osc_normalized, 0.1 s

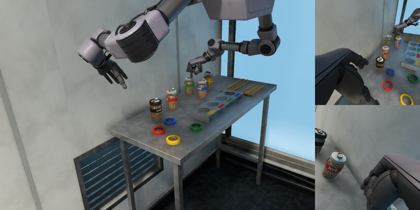R 432 -276 165, 20 19 -96, 81 52 27, 0, tips 21 44 80, 20 45 124, 5 43 74, -11 40 66, -27 37 59. L 351 331 321, -32 -38 -87, -77 64 0, 96, tips 15 12 123, 26 -105 124, 5 -106 125, -16 -106 122, -40 -102 103. Base. Camera -521 1059 687, 63 -67 -39, -75 -66 -7

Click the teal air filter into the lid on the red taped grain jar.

[0.036, 0.158, -0.011, -0.002, 0.000, 0.086, 1.00, 0.000, 0.000, 0.000, 0.000, 0.000, 0.000, 0.000, 0.000, 0.000, 0.000, 0.000, 0.000, 0.000, 0.000, 0.000, 0.000, 0.000, 0.000, 0.000, 0.000, 0.000, -1.00, 0.000, 0.000, 0.000, 0.000, 0.000, 0.000, 0.000, 0.000, 0.000, 0.000, 0.000, 0.000, 0.000, 0.000, 0.000, 0.000, 0.000, 0.000]
